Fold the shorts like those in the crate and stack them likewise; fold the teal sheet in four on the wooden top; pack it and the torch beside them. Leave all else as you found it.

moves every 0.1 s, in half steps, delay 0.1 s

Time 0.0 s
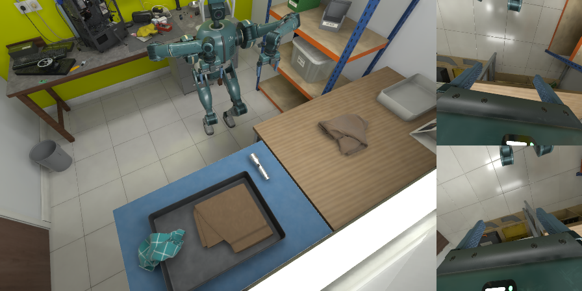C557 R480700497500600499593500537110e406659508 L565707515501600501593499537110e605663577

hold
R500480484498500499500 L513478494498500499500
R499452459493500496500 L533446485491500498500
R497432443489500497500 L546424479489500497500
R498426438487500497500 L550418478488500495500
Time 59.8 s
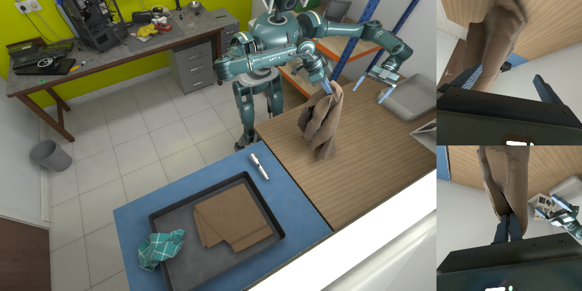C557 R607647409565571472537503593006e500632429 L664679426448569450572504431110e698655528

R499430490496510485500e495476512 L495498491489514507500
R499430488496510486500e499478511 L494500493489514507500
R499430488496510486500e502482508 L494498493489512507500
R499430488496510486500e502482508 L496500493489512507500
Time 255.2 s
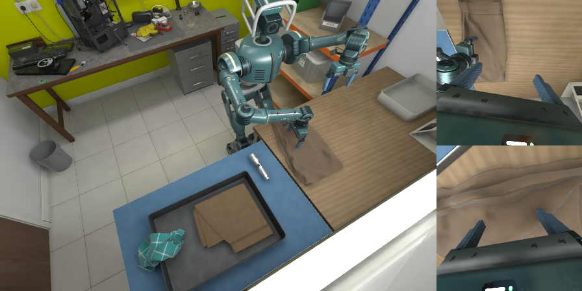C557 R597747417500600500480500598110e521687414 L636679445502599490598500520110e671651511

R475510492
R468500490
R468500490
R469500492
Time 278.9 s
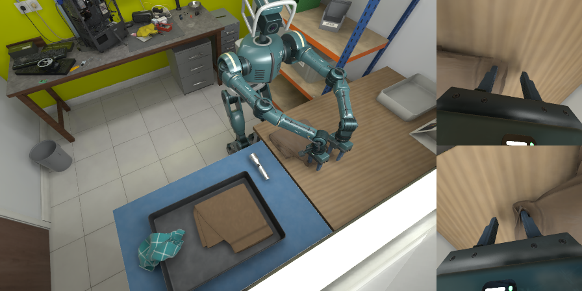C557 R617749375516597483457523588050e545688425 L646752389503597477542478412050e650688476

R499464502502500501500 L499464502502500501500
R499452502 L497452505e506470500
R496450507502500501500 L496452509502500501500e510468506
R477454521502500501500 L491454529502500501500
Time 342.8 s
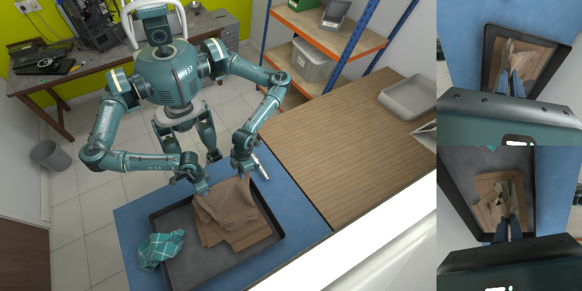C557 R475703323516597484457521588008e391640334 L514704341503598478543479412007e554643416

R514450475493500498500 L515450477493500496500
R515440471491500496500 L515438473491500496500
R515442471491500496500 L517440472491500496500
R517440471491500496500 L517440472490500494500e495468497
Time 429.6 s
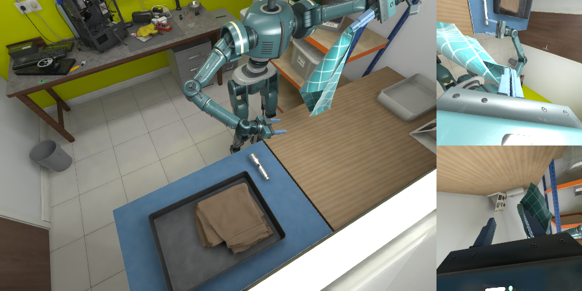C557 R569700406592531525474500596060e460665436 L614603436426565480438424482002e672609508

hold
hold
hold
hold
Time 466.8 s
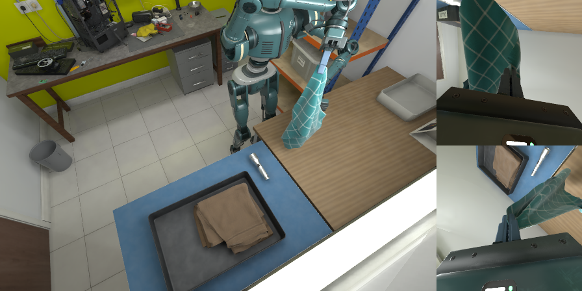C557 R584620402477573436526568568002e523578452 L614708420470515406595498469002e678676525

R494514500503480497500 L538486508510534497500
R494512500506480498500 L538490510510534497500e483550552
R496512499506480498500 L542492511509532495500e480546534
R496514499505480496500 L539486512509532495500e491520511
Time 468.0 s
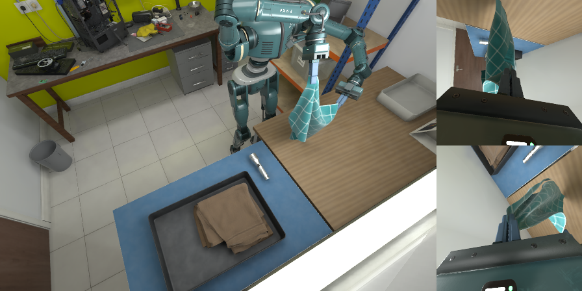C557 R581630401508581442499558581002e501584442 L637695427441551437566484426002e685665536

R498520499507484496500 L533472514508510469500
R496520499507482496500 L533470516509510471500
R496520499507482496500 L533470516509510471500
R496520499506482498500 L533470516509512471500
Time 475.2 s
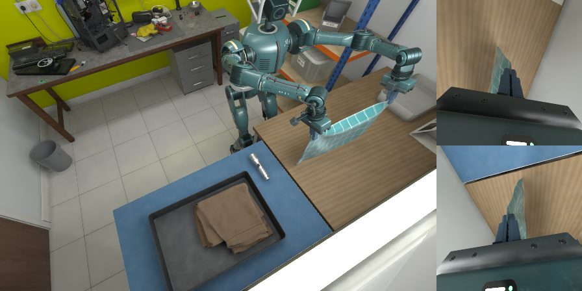C557 R593681373526596486458524587002e516635422 L691683421520597483542476412002e675653501

hold
hold
L500502500
hold
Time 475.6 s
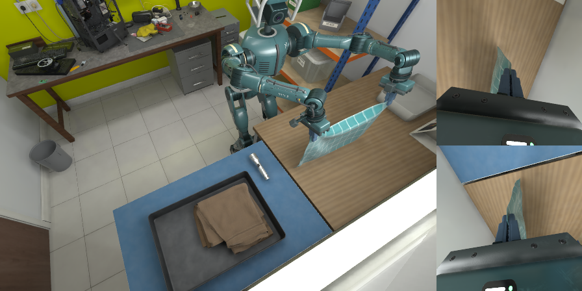C557 R593683374526596486458525587002e516638423 L690684421520596483542476412002e675656501

hold
hold
hold
hold
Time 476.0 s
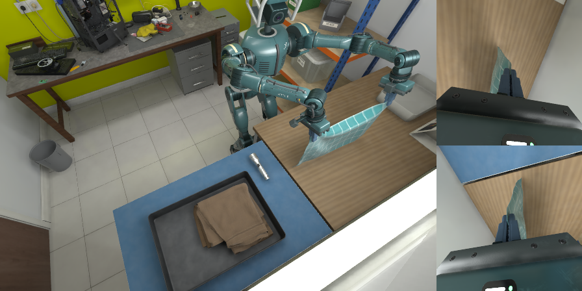C557 R593683373526596486458524587002e516638423 L690685421520597483542476412002e675656501

hold
hold
hold
hold
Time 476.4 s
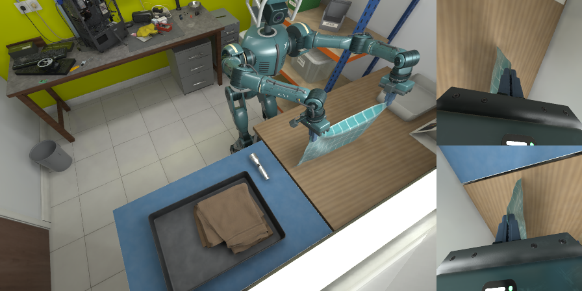C557 R593683373526596486458524587002e516638423 L690685421520597483542476412002e675656501

hold
hold
hold
R495510514502500501500 L495510512502500501500
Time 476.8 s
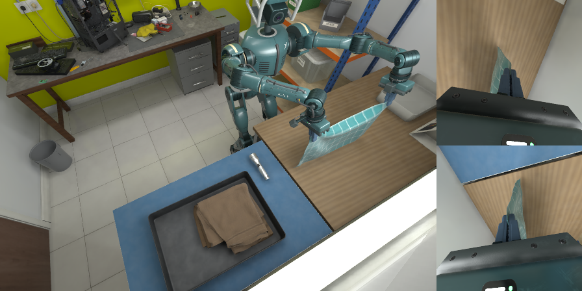C557 R593683373526596486458524587002e516638423 L690685421520597483542476412002e675656501

R490520525504500501500 L492520523
R490524532505500503500 L490524530502500501500
R490524532507498502500 L490524532505500503500
R488524532507498502500 L488524532505500505500
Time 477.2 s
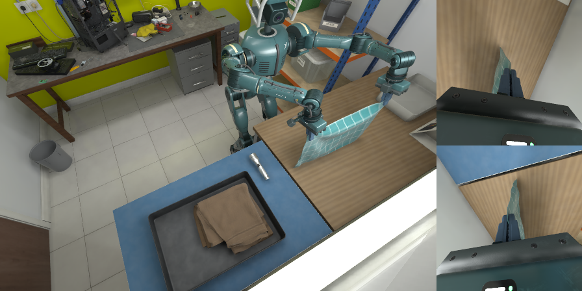C557 R591687378525596488458522588002e512638422 L689688425519597484542477412002e677658505

R485524535507500502500 L485524535507500502500
R483522538505500503500e478494502 L483524536507500502500
R483522538507500502500 L485524535507500502500
R485522535507500502500 L487522535505500505500
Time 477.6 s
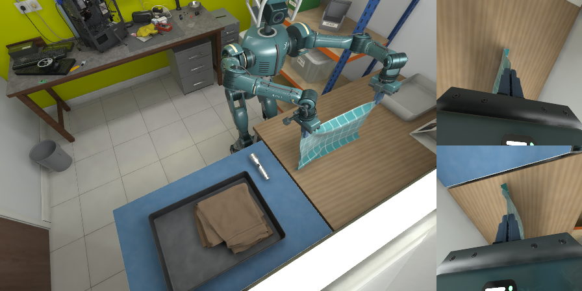C557 R588692385523597492457518589002e507638422 L686693432518598488543482412002e681661510

R485524535507500504500 L485524535505500505500
R483524536505500505500 L483524538505500503500
R483526538505500503500 L483526538506500500500
R483526538504500501500 L483526536507502502500e510506528
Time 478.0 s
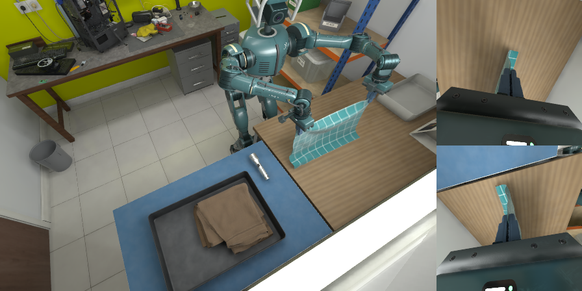C557 R585697393521598496457513589002e503639422 L683698440515599492544486411002e683664516

R483526538505500503500 L483526536
R481526538505500503500e482498503 L483526536505500503500
R483526538505500503500e483496505 L483528538
R483526536505500503500 L483528536505500503500
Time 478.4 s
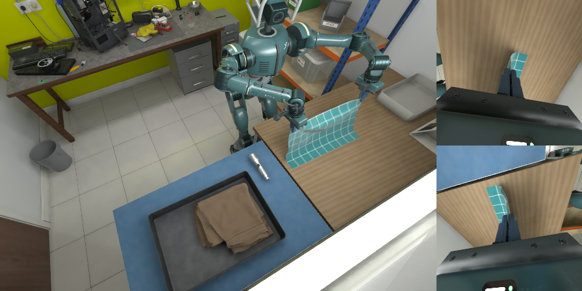C557 R581703401520598499457510590002e499639422 L679704447514599495543490410002e685666522

R481526538507500502500 L483528538505500503500
R481526538507500502500 L481528538507500502500
R480528539507500502500 L481528538507500502500
R482528540505498503500 L481528538507500502500
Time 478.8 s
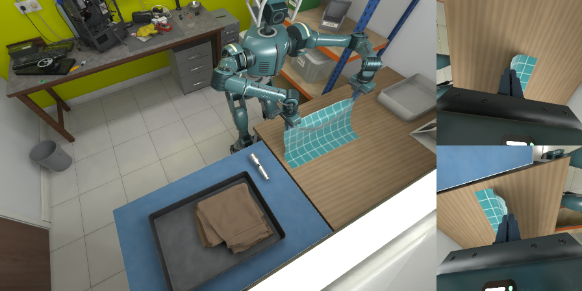C557 R578708409518598503457506590002e495640423 L675710455512599499543493410002e687669528

R480528541505500503500 L480530541505500505500
R480528541507500502500e488502501 L482528540505500505500
R481526538507500502500 L483526536507500502500
R490516524 L487516522
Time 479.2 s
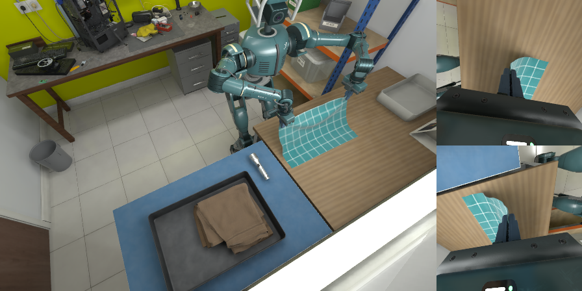C557 R573714417517598506456501590002e492641423 L671716464510599503544498410002e688671534

R496506507 L496506509
hold
hold
hold
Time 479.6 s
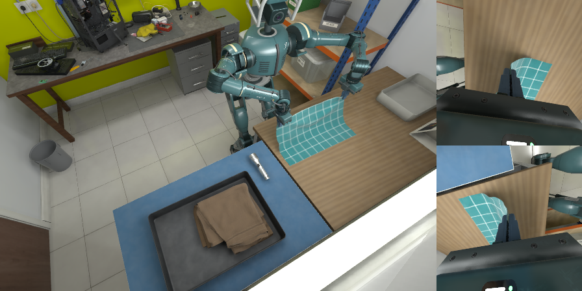C557 R572716420516598508457500590002e491642423 L669718467510599505544500410002e688672536

hold
hold
hold
hold
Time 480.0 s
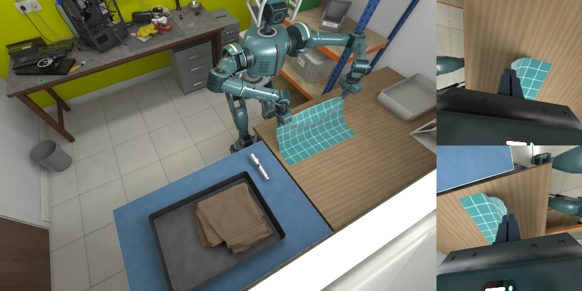C557 R572716420516598508457500590002e491642423 L669718467510599505544500410002e688672536

hold
hold
R506510484500500506500 L508510483500500506500
R512520470501500510500 L514520469501500510500
R515526463501500512500 L519526464501500510500
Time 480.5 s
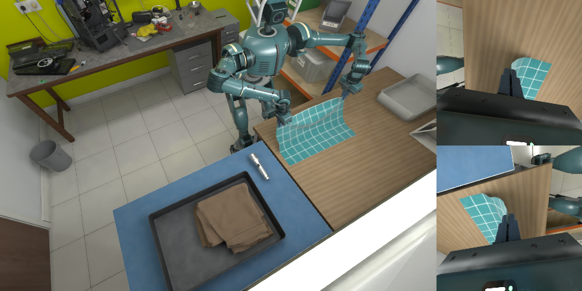C557 R572717419515599508457500590002e492642422 L670719466508600504544500410002e688672535

R513524463500500508500 L517524464500500508500
R513518465502498506500 L516518467502500506500
R515516465503500503500 L516516467503500503500
R515514465503500503500e528512495 L516514467503500503500e493498467
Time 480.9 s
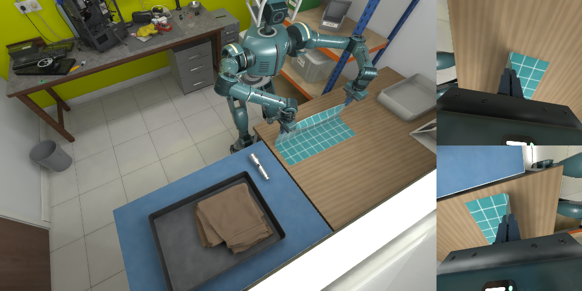C557 R576722411508599509456496590002e500645420 L674724458501600505544504410002e687674529

R514514467503500503500e530510496 L516514467505500503500
R516514467504500501500 L516512467
R516516467504500501500 L514514467504500501500
R514520467504500501500 L514520467505500503500
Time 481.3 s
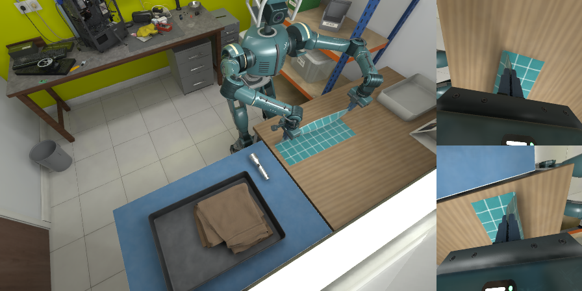C557 R579725404506599512457492590002e506649418 L677727451500600508544508410002e685674521

R514524469503500503500 L514526469
R515528471503500503500 L514528469502500501500
R514528469504500501500 L514528469504500501500
R512528470504500501500 L514528469505500503500
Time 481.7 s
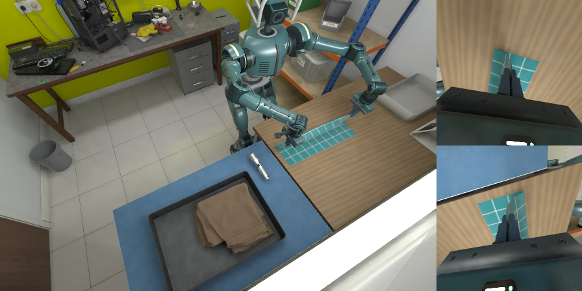C557 R582730397504599514457489589002e513654417 L680732444498599511543511411002e682676513

R512530470505500503500 L512528470505500503500
R513534473505500503500 L511534472505500503500
R512540474505500503500e542536503 L512542474505500503500
R512544474505500503500e547540506 L513544473505500503500
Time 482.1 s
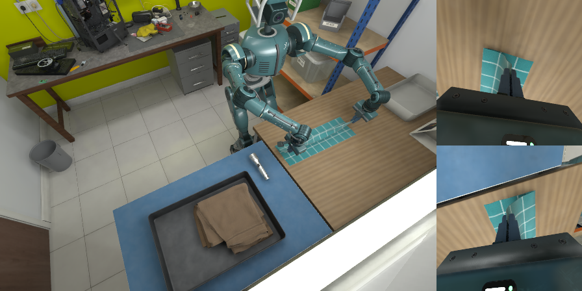C557 R585736391503598518457485589002e520662417 L683738438496599515543515411002e678679504

R512546474505500503500e548544510 L512546476507500502500
R509548481505500503500 L509548481
R506546486 L506546486504500501500
R504530493502500501500 L504530493
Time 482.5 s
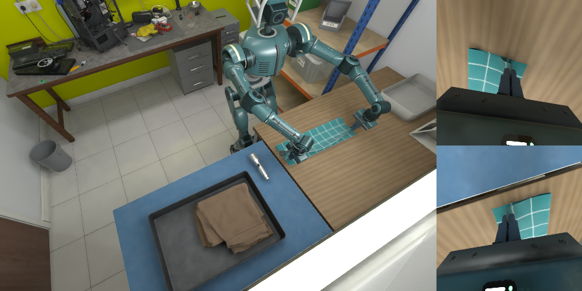C557 R587746386501597522457480588002e530671419 L686748433494598519543520412002e670683495

hold
hold
hold
hold
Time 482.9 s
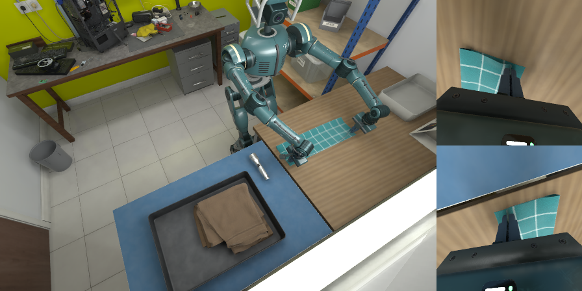C557 R588750385501597523457479588002e533675420 L686752432494598520543521412002e667685491

R503500495493500498515 L503500495493500496515
R506500490486500494531 L505500488486500494531
R505498486483500492500 L507500488483500492500
R505498486485500492500 L506498486483500492500
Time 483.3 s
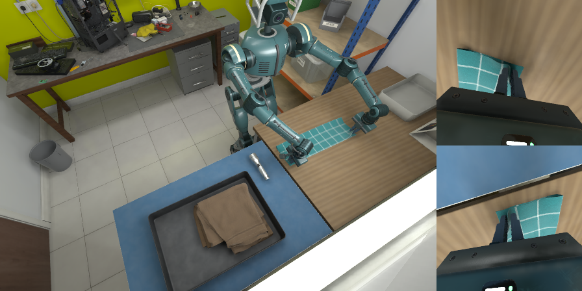C557 R588750384503598518457484589014e531674419 L687752431497599515543515411013e670685494

R504500493490500494500 Le512490513
hold
hold
hold
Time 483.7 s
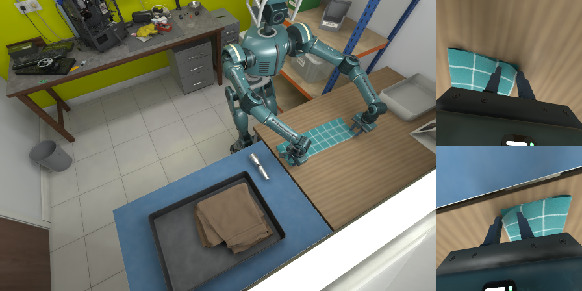C557 R589750382506599511456493590033e528671418 L688752429500600508543507410033e672684497

hold
hold
R504496491488500495511 L506496490488500495511
R508490483481500491500 L508488483479500491500
R507472488483500492500 L506470490483500492500
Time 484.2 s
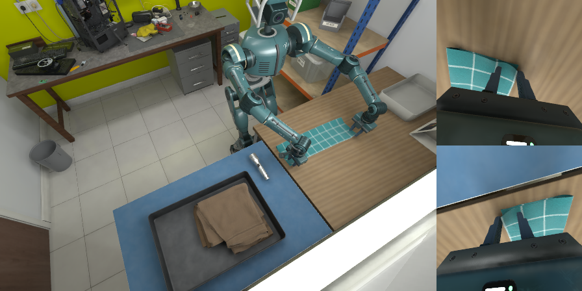C557 R589750381508599508456496590037e527670418 L688752428501600505544504410038e673684498

R503456495491500496500e483462498 L503456497492500494500
R500448500495500497500e485458500 L502448499495500497500
R498452501e486464502 L500452500496500499500
R500470500 L500470500
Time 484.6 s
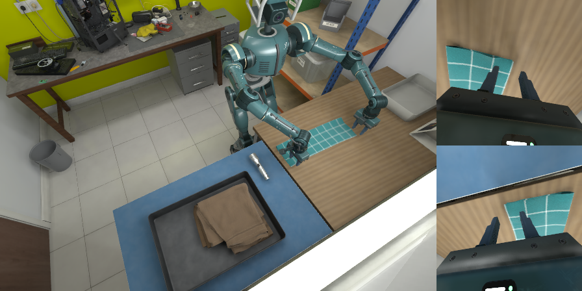C557 R590741380512599499456506590044e522663417 L689743427506600496543494410044e677680503

R502488499500500500500
L500500500
hold
R497500503500502500500 L498500501500498500500
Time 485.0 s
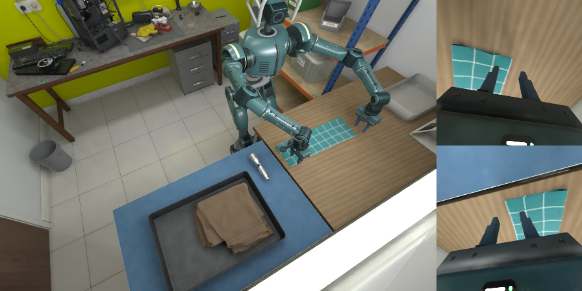C557 R590738380512599499456506590044e522660417 L689739427506600495544493410044e678679504

R484496511499510498500 L497500505501486502500
R470492519499520498500 L497500511501472504500
R463490523501526498500 L496498516501466504500
R461492523504526499500 L496498516501466504500
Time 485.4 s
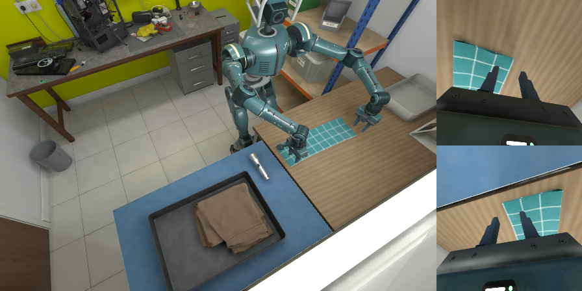C557 R587737382513599498463507593044e517658417 L688739428505600496553494415044e678679505

R461492523502524499500 L497500513502464506500
R463490523502524499500e451492501 L495500514502464506500
R463490525502526499500 L495500514502466506500
R463490523502526499500 L495500514502466506500
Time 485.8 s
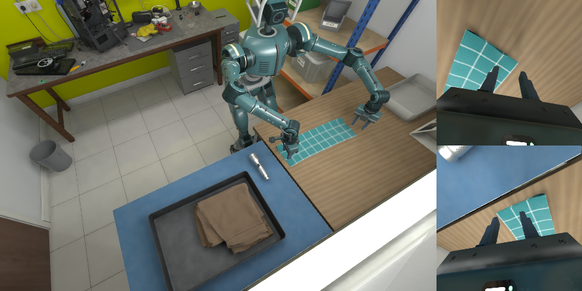C557 R579735387514599496481506598044e507654417 L687739431503600498573496432044e679679507

R463490523501524498500e452488507 L495498514502466506500
R463490523501524498500e448500506 L495498514501466504497
R461490525502524499500 L495498514501466504500
R463492525502524499500 L495500514502466506500
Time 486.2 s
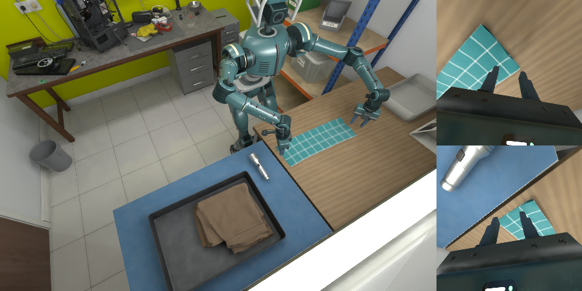C557 R571733392515599495500505600044e496652418 L686739434499600498588500453041e680680510

R465490522502524499500 L495500514500464506500
R463492523502526499500 L495500514500464506500
R461490523502526499500e454504513 L495498514502466506500
R461490523501524498500e452504515 L495498514502466506500
